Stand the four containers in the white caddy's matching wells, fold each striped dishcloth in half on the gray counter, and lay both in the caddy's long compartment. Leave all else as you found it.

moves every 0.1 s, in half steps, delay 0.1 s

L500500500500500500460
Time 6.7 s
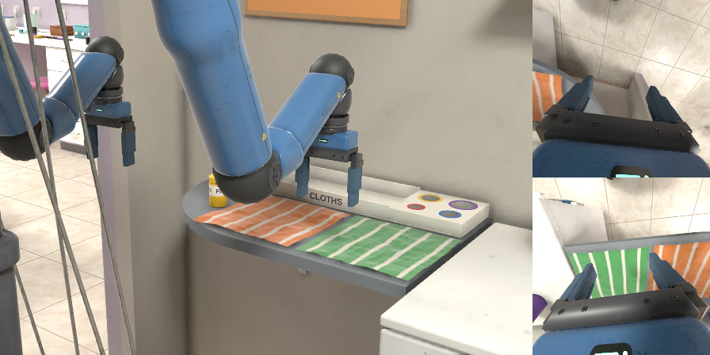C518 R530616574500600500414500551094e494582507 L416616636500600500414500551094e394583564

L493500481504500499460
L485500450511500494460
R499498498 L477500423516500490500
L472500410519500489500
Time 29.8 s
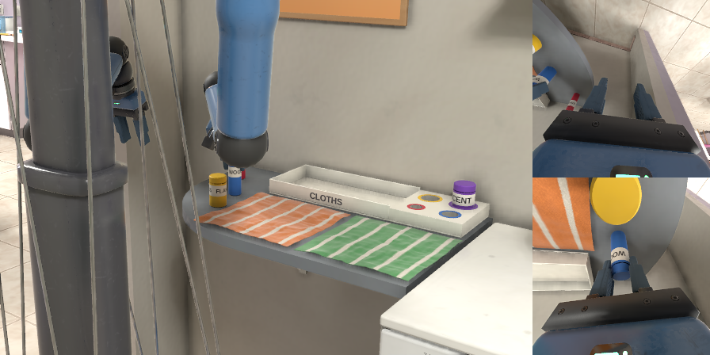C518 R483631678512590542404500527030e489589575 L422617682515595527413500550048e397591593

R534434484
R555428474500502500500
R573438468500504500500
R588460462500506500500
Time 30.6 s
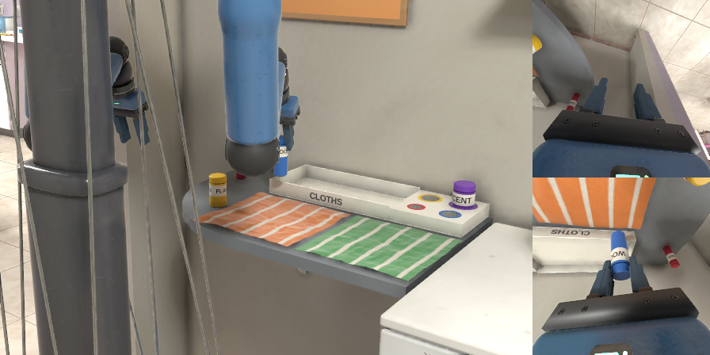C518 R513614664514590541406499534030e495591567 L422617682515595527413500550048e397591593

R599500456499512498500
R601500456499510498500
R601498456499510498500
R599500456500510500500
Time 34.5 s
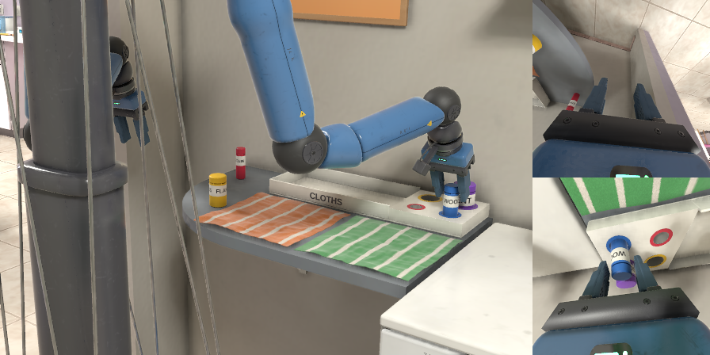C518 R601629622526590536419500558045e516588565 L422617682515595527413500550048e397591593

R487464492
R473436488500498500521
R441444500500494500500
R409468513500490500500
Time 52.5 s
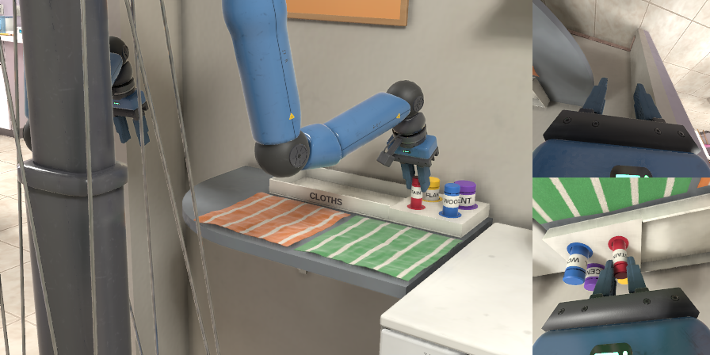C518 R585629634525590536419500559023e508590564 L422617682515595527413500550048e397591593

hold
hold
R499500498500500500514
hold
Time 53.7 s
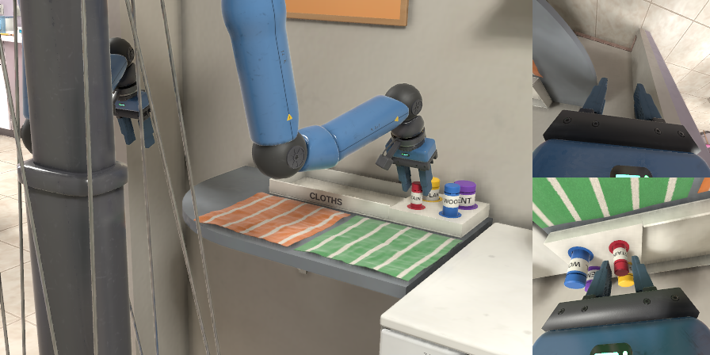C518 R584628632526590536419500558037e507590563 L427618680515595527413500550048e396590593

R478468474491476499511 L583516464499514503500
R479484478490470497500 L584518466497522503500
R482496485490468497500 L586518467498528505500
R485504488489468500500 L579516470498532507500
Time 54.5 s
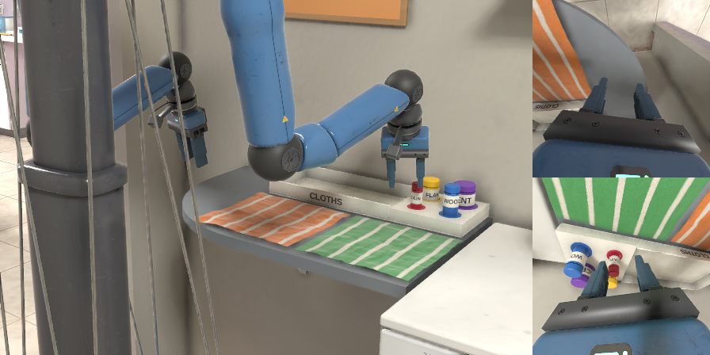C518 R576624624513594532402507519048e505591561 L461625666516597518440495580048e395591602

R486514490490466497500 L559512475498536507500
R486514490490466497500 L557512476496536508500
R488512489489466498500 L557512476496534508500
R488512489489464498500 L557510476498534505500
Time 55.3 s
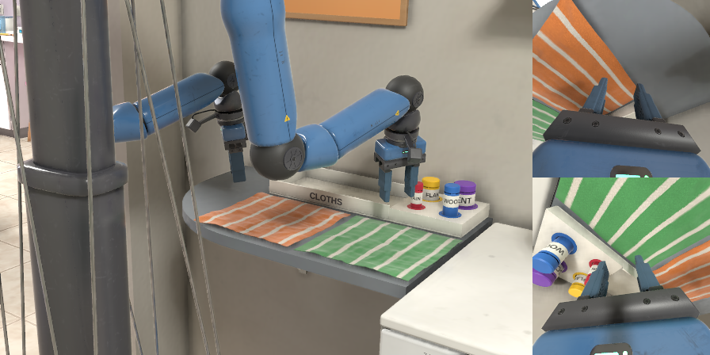C518 R570630620503598520407510465048e506590562 L487630655511599508490493599048e410591613

R488512489489464500500 L557510476496534508500
R488514489489466500500 L557510476496534506500
R488514489489466498500 L558512477498534505500
R487512488489464498500 L556512478498534507500
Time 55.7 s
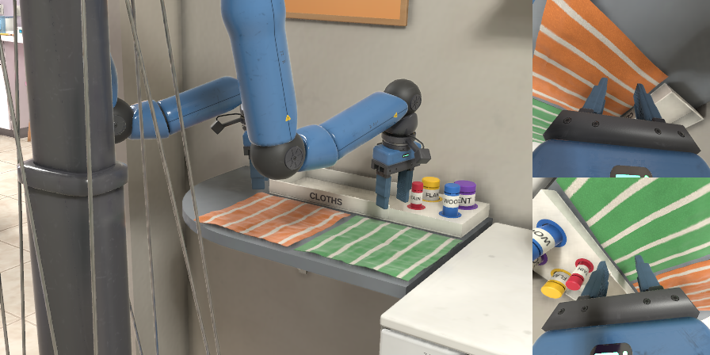C518 R568633618500599512420507441048e506590563 L500633649507600503516496599048e421589617

R487512488490464497500 L555510476498534507500
R490512489490466497500 L555510476498534507500
R490512489489468498500 L553510477498532505500
R493510492491474499500 L543508483498526505500
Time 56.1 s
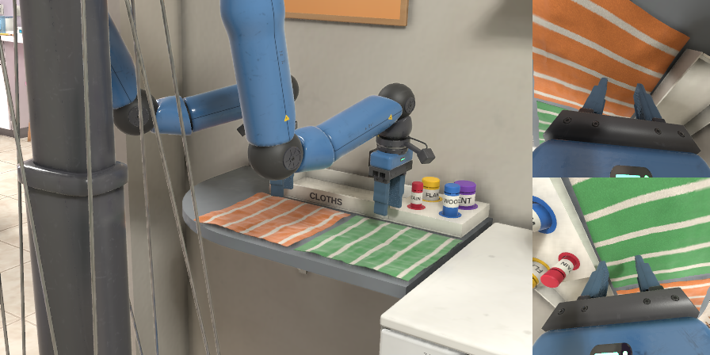C518 R565636615500600504439503421048e505590563 L512636644502600501542498591048e434585619

R494506494496482499500 L528504488499518503500
R497502497497492499500 L513502493
L504500499500502500500
R500498500500500500500
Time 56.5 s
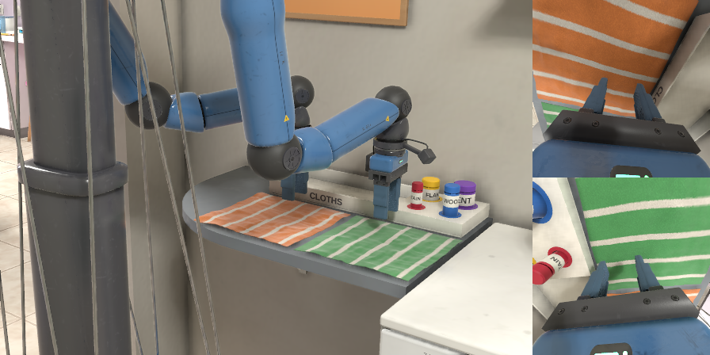C518 R564637614500600500448500415048e504591562 L517637642500600500552500586048e440581619

hold
R500500500 B499499500
B497494497
B493486492
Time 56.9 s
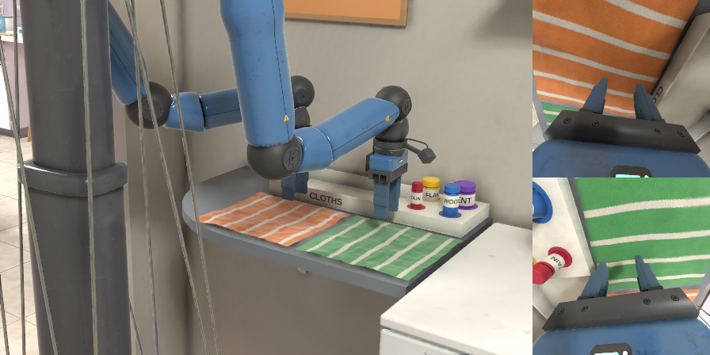C518 R564637614500600500448500415048e504591562 L518637642500600500552500586048e441581619

B488477487
B484470483
B482466481
B483466481
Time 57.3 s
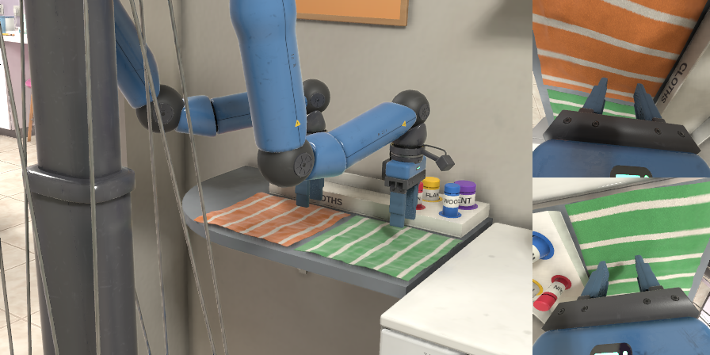C518 R573637598500600500444500417048e510591552 L527637628500600500555500583048e448581611

B485470483
B489477487
B493486492
hold
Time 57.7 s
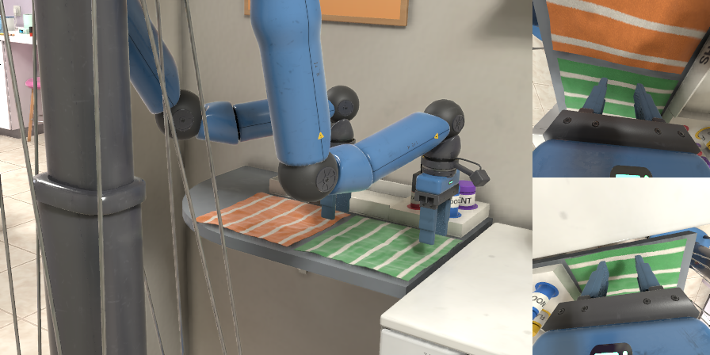C518 R582637579500600501441500420048e517591535 L538637611499600500559500581048e459581597

hold
hold
hold
hold
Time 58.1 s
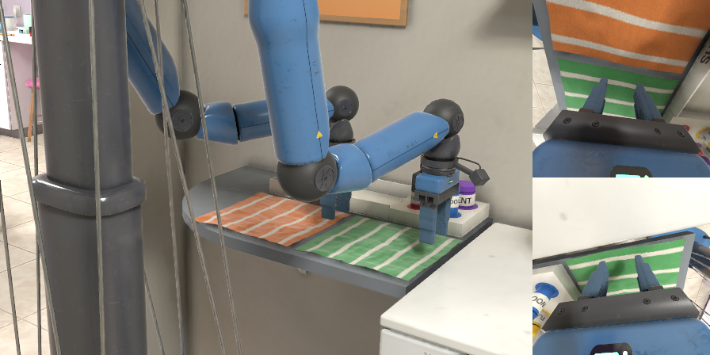C518 R582637580500600500440500420048e518591534 L538637612500600500559500581048e460581596

hold
R499524498 L501524497 B500500500
R495548504 L499548503
R492548507 L498550505
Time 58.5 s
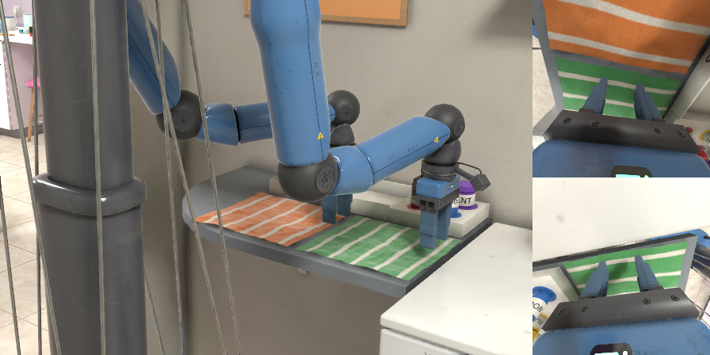C518 R582641579500600500440500420048e517591533 L538641611500600500559500580048e460581596

R496536506 L499538504
R498520501 L500520500
hold
R499502498
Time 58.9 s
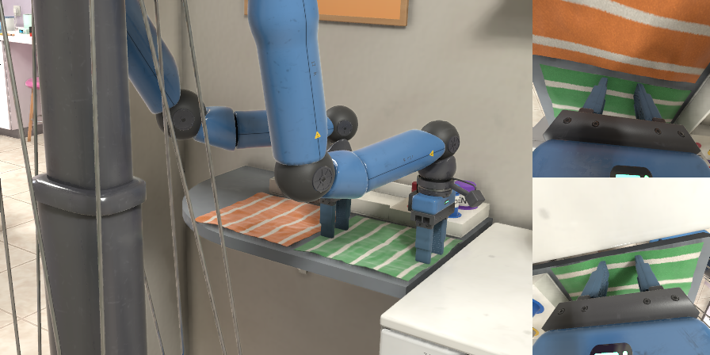C518 R581647580500600500440500420048e516591533 L538647612500600500559500581048e460581596

hold
L500502500
hold
R499504498500500500490 L501504497500500500490
R500504500501500502490 L502504499500500500490
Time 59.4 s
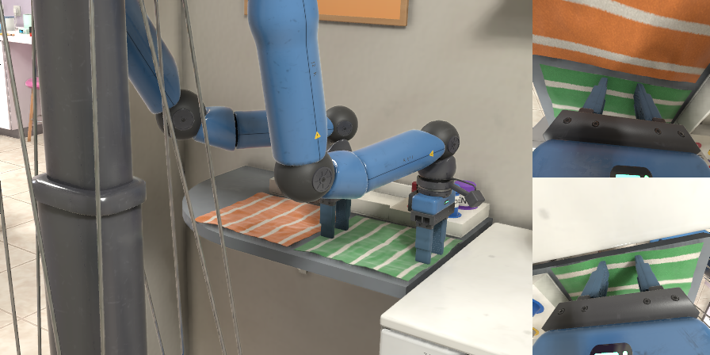C518 R581647580500600500440500420048e516591533 L538647612500600500559500581048e460581596

R500504500501500502490 L500504500500500500490
L500504500500500500490
R500504500500500500490 L500504500500500500490
R500504500500500500490 L500504500500500500490
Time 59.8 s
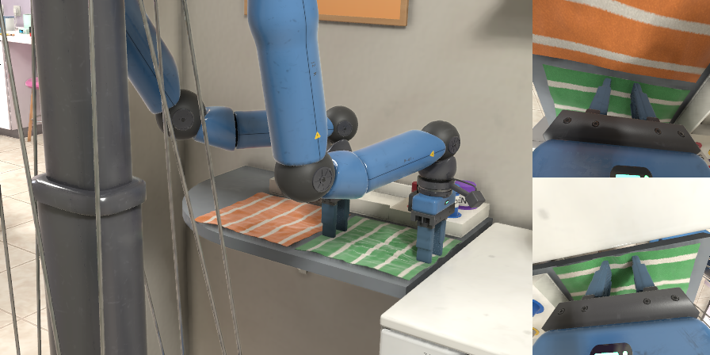C518 R581647580500600500440500420038e517591533 L538647612500600500559500581037e460581596

R502504499500500500490 L500504500500500500490
R502504499500500500490 L501504502500500500490
R502504499500500500490 L501504502500500500490
R500504500500500500490 L501504502500500500491
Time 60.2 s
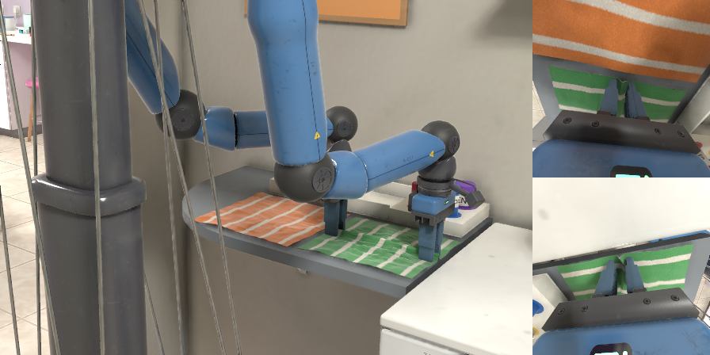C518 R581647580500600500440500420019e516591533 L538647612500600500559500580017e460581596

R501504502500500500493 L500504500500500500495
R501504502500500500495
hold
hold
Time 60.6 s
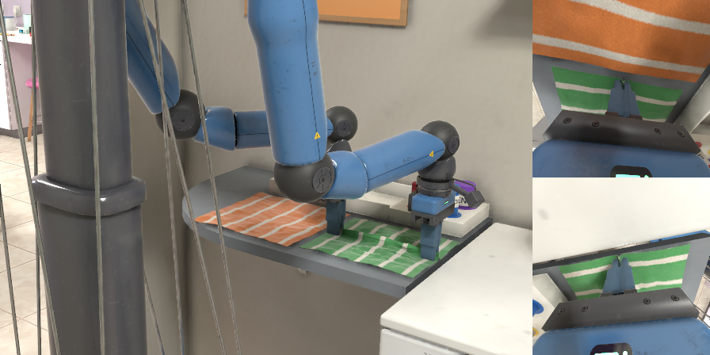C518 R581647580500600500440500420002e516591533 L538647612500600500559500581003e460581596

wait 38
R506468506506498498500 L504468505506500498500
R513430512511498494500 L510430511511500494500
R517406519514500491500 L515404518513500489500
R519398525515500488500 L517398524515498488500
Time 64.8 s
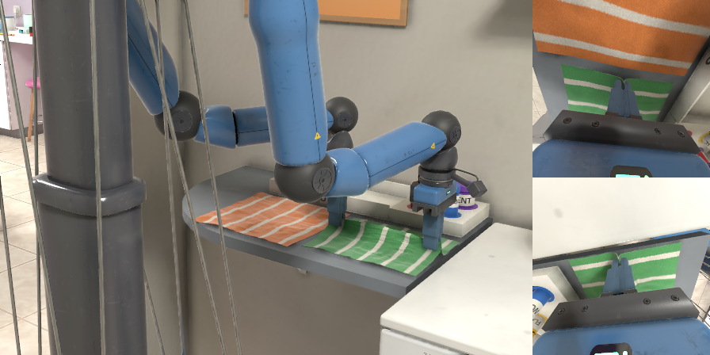C518 R582640582502600504441505419002e516591533 L539640613502600504559495580003e459582596

R525398534517498488500 L524398532517498488500
R529404541517498488500 L529402539518500490500
R531426540514500491500 L529426541514500491500
R527454535511500494500 L528454537510498492500
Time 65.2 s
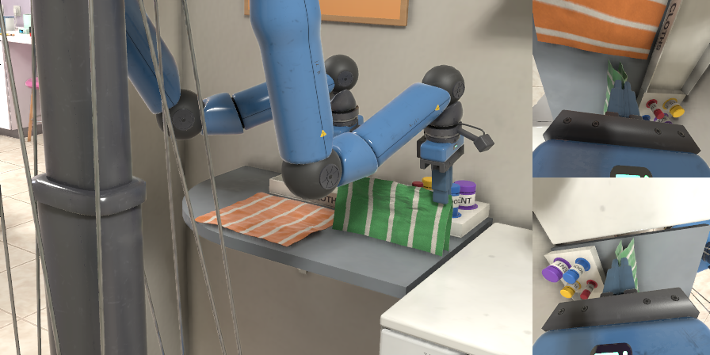C518 R587618588512598516443520420002e520590536 L544618620512598516558480579003e461580596

R512496515505500496500 L512496517
R493534492 L493532492
R477556470498500501500 L476556468
R466564453 L466564453499500503500
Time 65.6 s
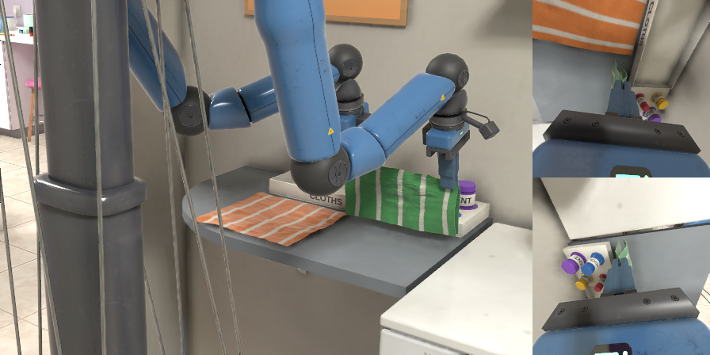C518 R590616592514597521443525421002e522590537 L547616624514597520556475579003e462580597

R462568448498500501500 L462568448
R462570448498500501500 L462570448496500501500
R465570449497500503500 L463570449
R466568451 L464568453496500501500
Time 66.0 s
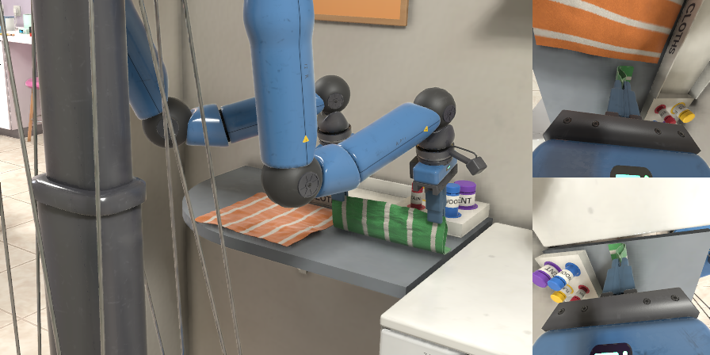C518 R583631581514597519443523421002e509592528 L539631613513597519557477579003e453585592

R471556459498500501500 L471556459
R476542468498500501519 L476542468499500503519
R487522481 L485524482
hold
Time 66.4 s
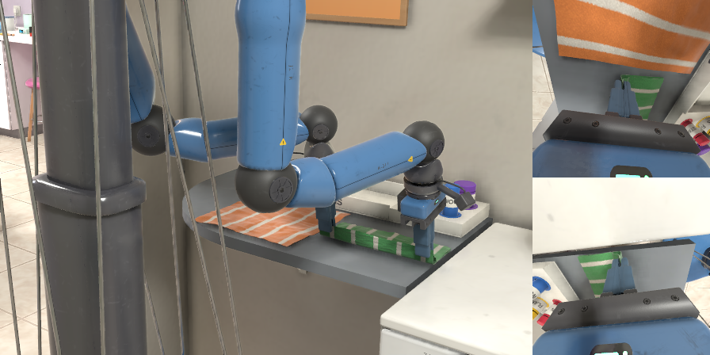C518 R576643572512598518443521421002e500591522 L532643604512598517557479580003e445587589

hold
R501500502
hold
R498494501498500501526 L498494501498500501526
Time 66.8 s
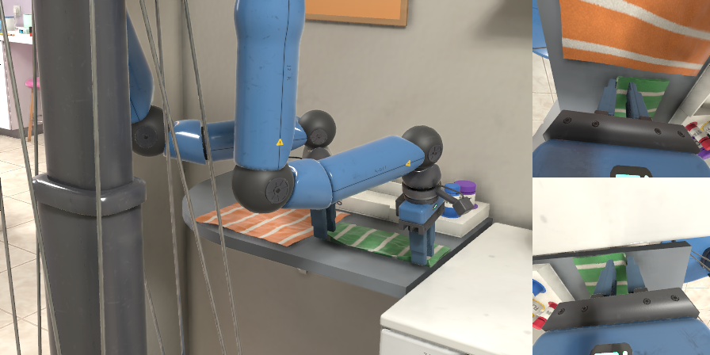C518 R576644572512598517443521421021e499591522 L532644603512598517557479580022e445588589

R489470506489500506500 L491468505491500505500
R478448516483500512500 L481446517484502510500
R459458540487502511500 L460460542484502510500
R437484563492502507500 L440486564490502508500
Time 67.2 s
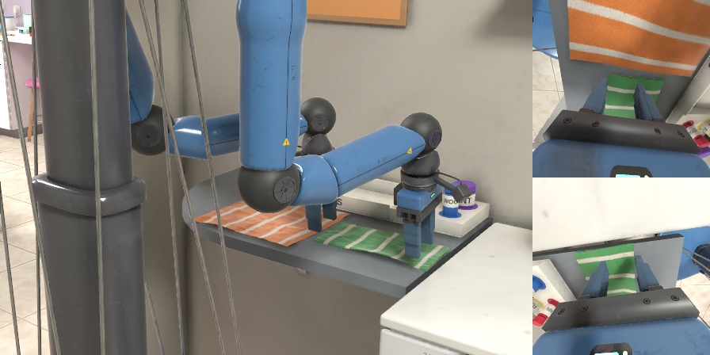C518 R573638573507599511442513420047e503592523 L530638605508599511558486580048e446587591

R425498571493502505500 L429498574496502506500
R424500572495502504500 L425500575497502503500
R424500572497502503500 L425502575497502503500
R424502574499502503500 L429504574497502503500
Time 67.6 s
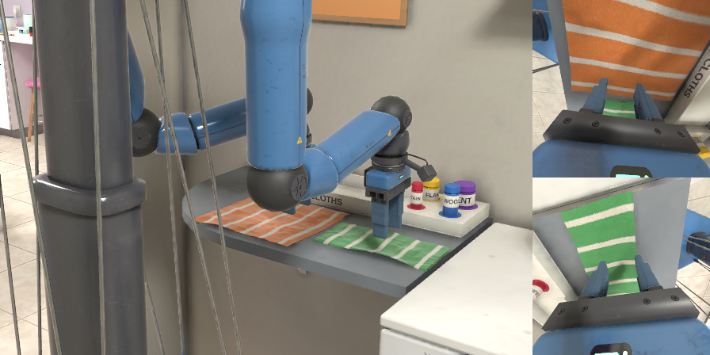C518 R559636588504600505440506420047e505592525 L515636620504600505560493580048e437589594

R426504573498502505500 L431502575497502503500
R426502573498502505500 L431502575498502505500
R425502575497502503500 L429504576498502505500
R426502573497502503500 L431504573497502503500
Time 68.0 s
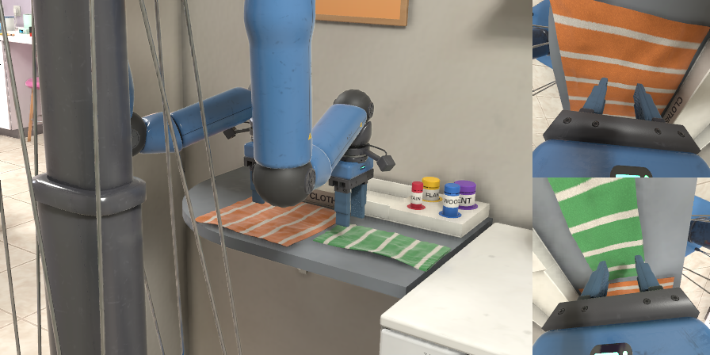C518 R542637604502600502439503421047e508591531 L500636637502600502561497579048e430591595

R437502561497502503500 L440500564499502503500
R453502546499502503500 L453500548499502503500
R475500526 L475500526
R492500507
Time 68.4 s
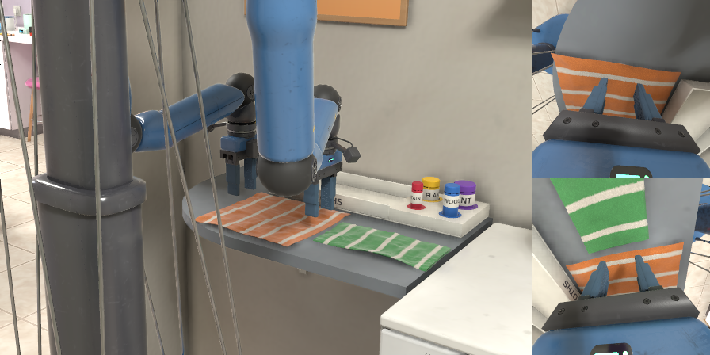C518 R529637617501600500438500422047e509590540 L486637651500600500563500578048e428591597

R500498500501500502500
hold
R500500500
hold
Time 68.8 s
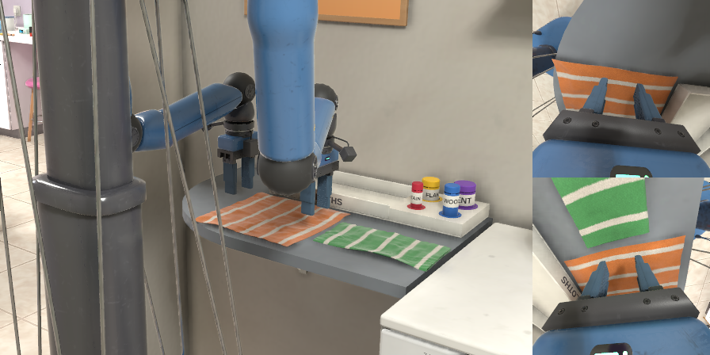C518 R528637618500600500437500422047e509590541 L486637652500600500563500578048e428591597

R500514500500498500500 L499514496500496500500
R501538502500492500500 L496538489500492500500
R503550501502492499500 L495550487500492500500
R502544499502496499500 L497544492
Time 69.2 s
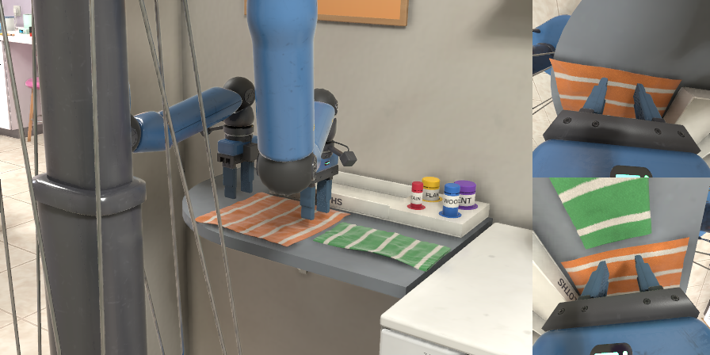C518 R528641618500600500440500420047e509590541 L485641651500600500560500580048e427591596

R500530500500498500500 L499530496
hold
hold
L500504500
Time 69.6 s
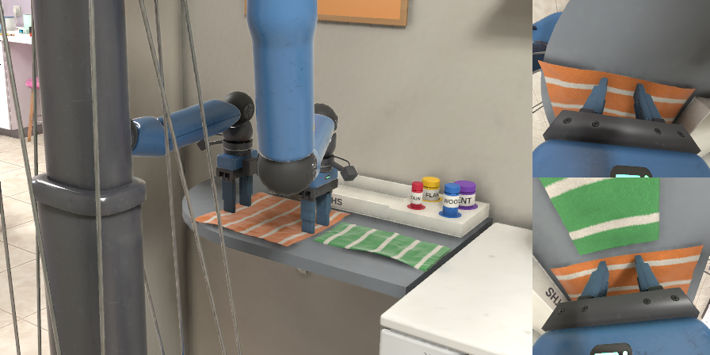C518 R528647618500600500441500419047e509590541 L485647649500600500559500581048e426591595

hold
L500504500
hold
R500504500500500500490 L500504500500500500490
R498504501500500500490 L500506500500500500490
R498504501501500502490 L500506500500500500490
hold
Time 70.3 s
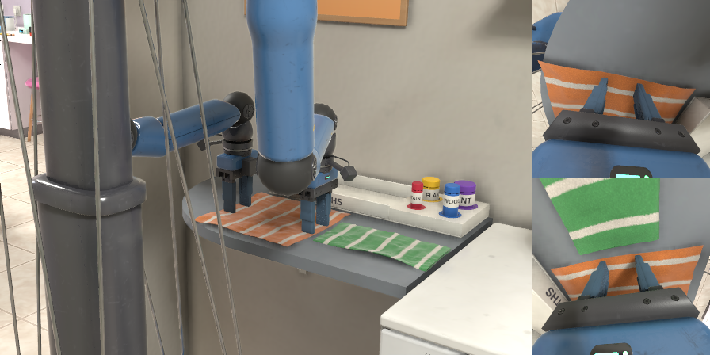C518 R528647618500600500441500419047e509590541 L485647649500600500559500581040e426591595

L501504502500500500490
R501504502500500500490 L501504502500500500490
R501504502500500500490 L501506502500500500490
R500504500500500500490
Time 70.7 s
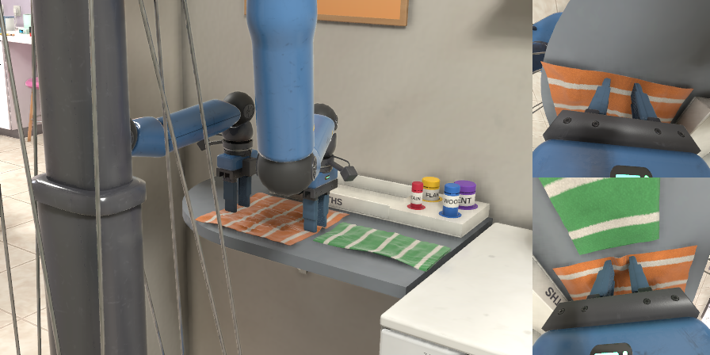C518 R528647618500600500441500419029e509590541 L485647649500600500559500581037e426591595

R500504500500500500490 L501504502500500500490
R501504502500500500490 L501504502500500500490
R501504502500500500490 L501506502500500500490
R500504500500500500495 L500504500500500500490
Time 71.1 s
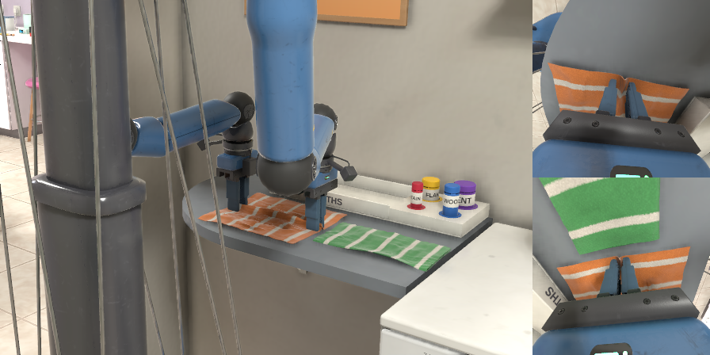C518 R528647618500600500441500419009e509590541 L485647650500600501559500581013e426591596

L500504500500500500494
L500506500500500500495
hold
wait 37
R505468507505500496500 L503468508503500497500
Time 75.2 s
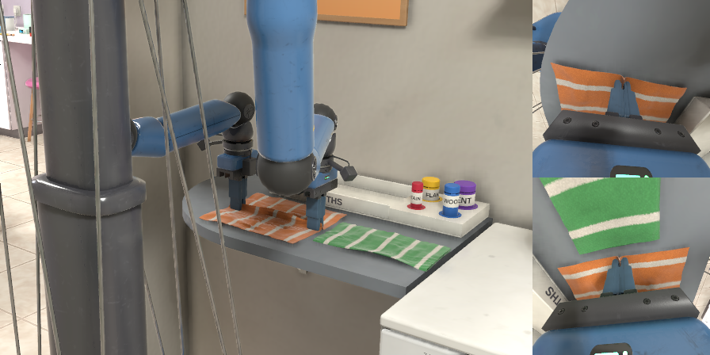C518 R528647619500600501442501419002e509590541 L485647650500600501559499581003e426591595

R512430515510500492500 L509430514508500493500
R516406522512500492500 L514406523513500489500
R519400525514500491500 L518398526515500488500
R525398534517500488500 L525398534517498488500
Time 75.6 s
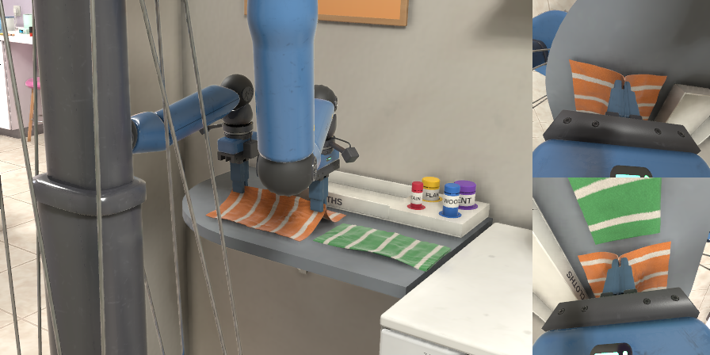C518 R530635622504600507442508419002e509590541 L487635652505600507559492581003e426591595

R529404541519500487500 L529404541517498488500
R529426541515500488500 L529426541514500491500
R525454536510500492500 L525454536511500494500
R512496515 L510496518
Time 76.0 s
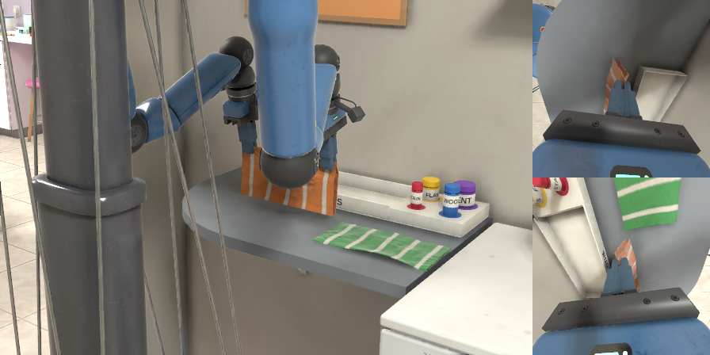C518 R536615629513597519443523421002e511589547 L493614660513597518557477579003e431590600

R495534491 L493532492
R476556468498500501500 L478556468
R466564453 L466566453498500501500
R462568448498500501500 L462568446
